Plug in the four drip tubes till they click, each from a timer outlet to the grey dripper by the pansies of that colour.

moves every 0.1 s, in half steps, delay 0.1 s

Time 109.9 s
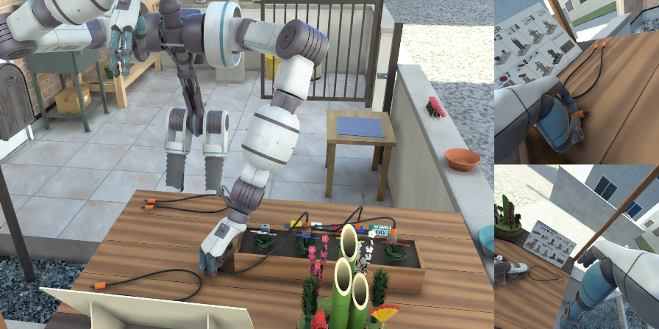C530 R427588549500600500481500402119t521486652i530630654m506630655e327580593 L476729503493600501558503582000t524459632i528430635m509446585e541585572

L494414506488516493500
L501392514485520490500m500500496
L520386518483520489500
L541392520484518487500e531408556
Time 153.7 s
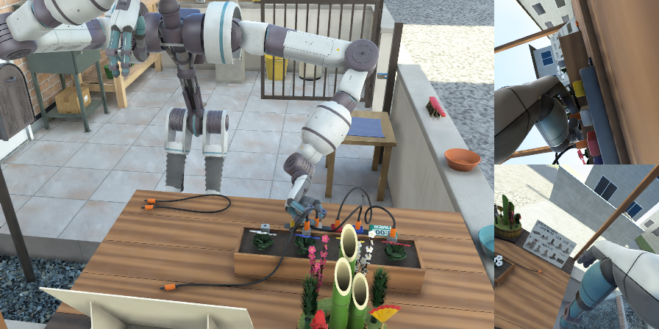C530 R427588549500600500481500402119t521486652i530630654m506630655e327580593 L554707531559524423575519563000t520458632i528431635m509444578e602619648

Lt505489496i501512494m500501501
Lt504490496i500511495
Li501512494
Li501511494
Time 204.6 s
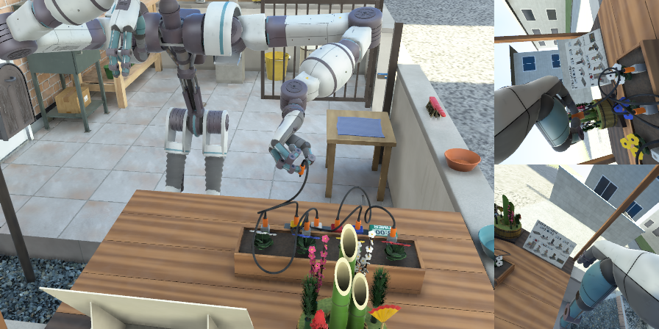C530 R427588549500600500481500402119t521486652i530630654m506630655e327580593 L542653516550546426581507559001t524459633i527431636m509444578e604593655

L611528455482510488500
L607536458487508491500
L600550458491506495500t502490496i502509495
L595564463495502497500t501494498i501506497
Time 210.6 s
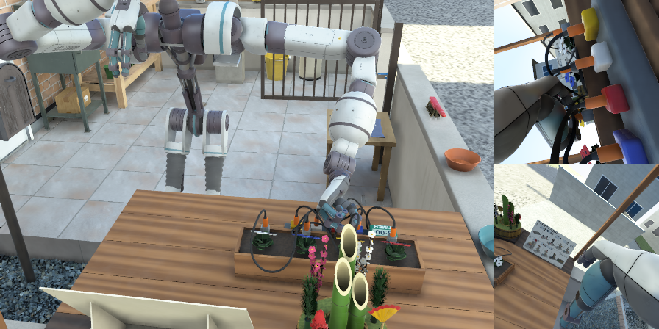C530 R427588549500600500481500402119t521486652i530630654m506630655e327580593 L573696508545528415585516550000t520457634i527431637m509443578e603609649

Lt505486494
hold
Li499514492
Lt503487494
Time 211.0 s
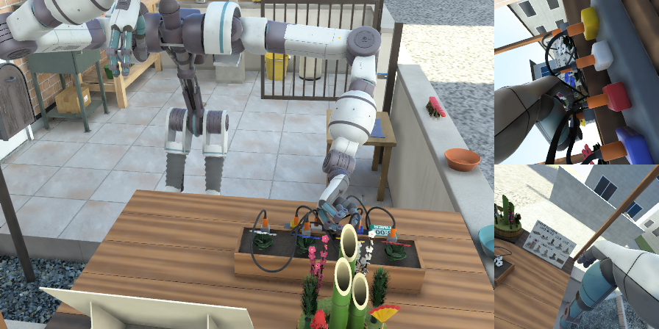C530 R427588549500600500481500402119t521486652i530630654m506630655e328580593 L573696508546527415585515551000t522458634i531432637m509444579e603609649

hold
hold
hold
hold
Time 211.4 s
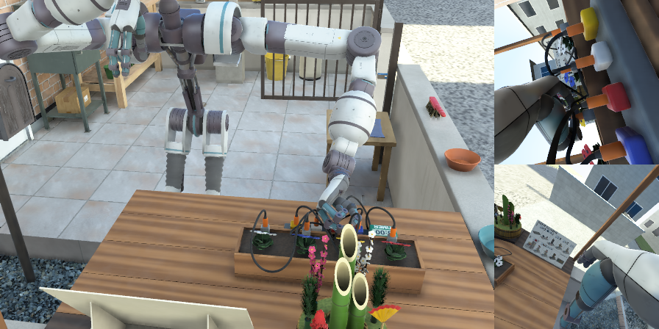C530 R427588549500600500481500402119t521486652i530630654m506630655e328580593 L573696508546527415585514551000t521458634i529432637m509444579e603609649

Lt503490497i500511494m500500501
L502500501t502503508i498497505m500501506
L501498503t501521516i496474514m500501511
Lt501528515i494466514m499499509
L500502500t499527509i493468508m499500507
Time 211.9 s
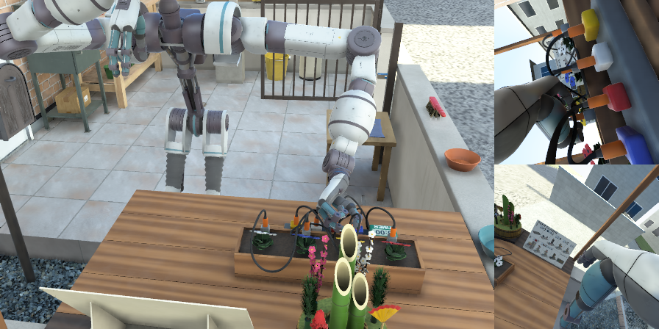C530 R427588549500600500481500402119t521486652i530630654m506630655e328580593 L573695509546527415585514551020t522470647i526415649m509446587e603608649

L498502499t499518502i495479503m500500504
Lt500511500i496481501m500501503
L497500496t499504499i500496500
L493482510t500499499i501504500
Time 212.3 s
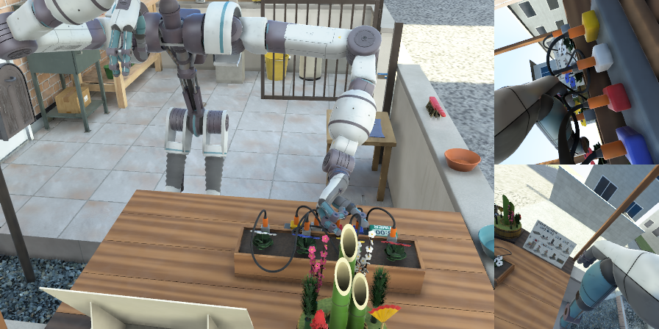C530 R427588549500600500481500402119t521486652i530630654m506630655e328580593 L573695509546527415585514550055t521494652i520391653m508446593e603608649

L488458523500500500500t500495498i501506500
L481432540505500503500t501494498
L472414553512502504500t500493498e508434561
L465410561513502505500t501496501e507426572
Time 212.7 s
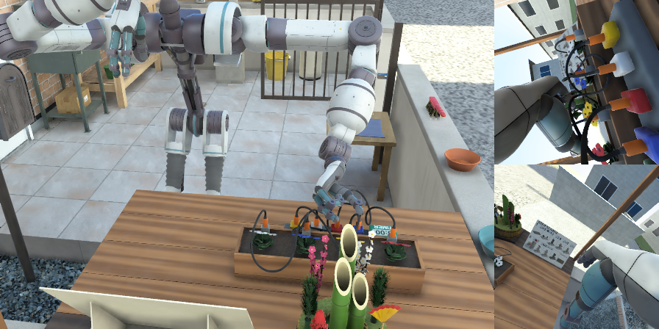C530 R427588549500600500481500402119t521486652i530630654m506630655e327580593 L570685515545530416585514551046t521488649i521397653m508446593e604601654

L462414566515502506500t500500502
L460420570518502505500t500500502
L457434575520500506500t500501501
L457442572516500504500t499501501
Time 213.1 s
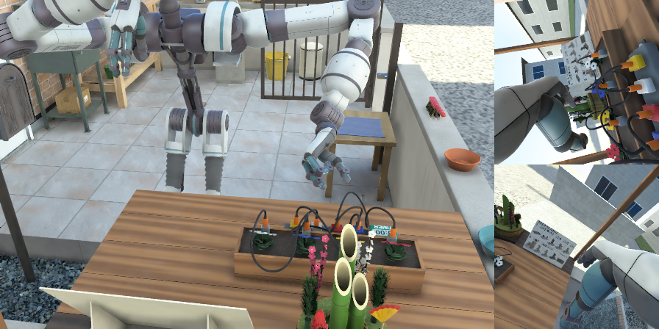C530 R427588549500600500481500402119t521486652i530630654m506630655e327580593 L562668530544542420585510552045t521486651i521397653m508446593e605584669

L461456568512502504500t500501500
L469472554510502503500t499500500
L480484537
L490494519
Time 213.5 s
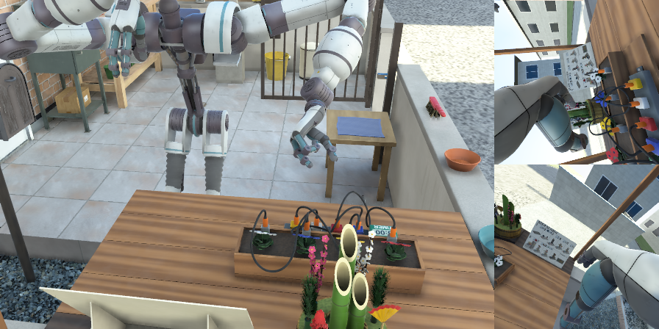C530 R427588549500600500481500402119t521486652i530630654m506630655e327580593 L554659544542549424585507552045t520487652i521397653m508446593e602568679

L497498505
hold
hold
hold
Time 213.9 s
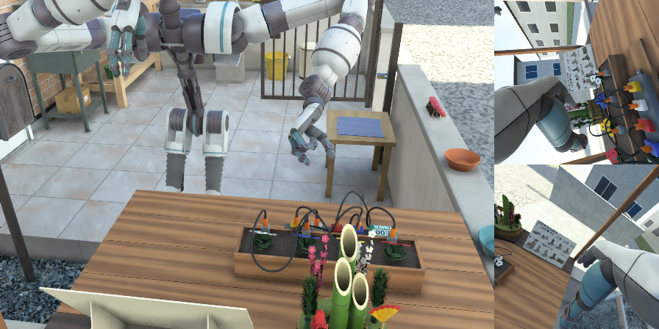C530 R427588549500600500481500402119t521486652i530630654m506630655e327580593 L553659546542549424585507552045t520487652i521397653m508446593e601566680

hold
hold
hold
hold
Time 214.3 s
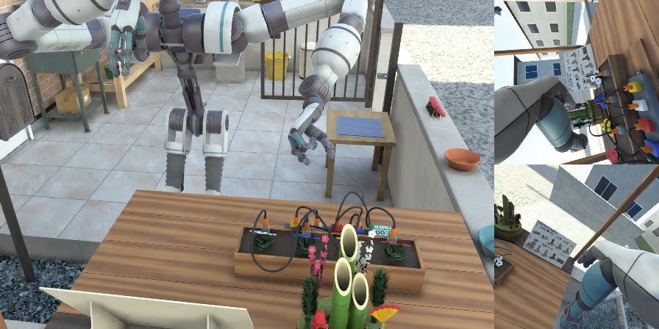C530 R427588549500600500481500402119t521486652i530630654m506630655e327580593 L553659546542549424585507552045t520487652i521397653m508446593e601566680

hold
hold
hold
hold
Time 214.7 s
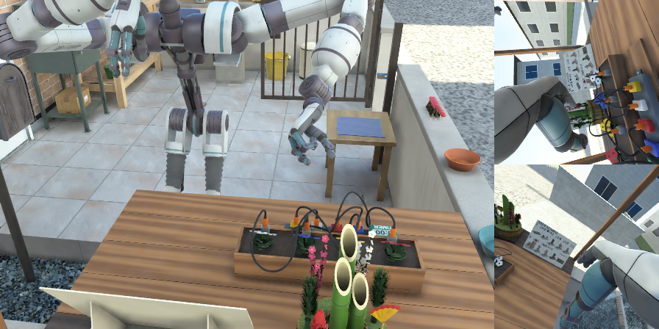C530 R427588549500600500481500402119t521486652i530630654m506630655e327580593 L553659546542549424585507552045t520487652i521397653m508446593e601566680

done
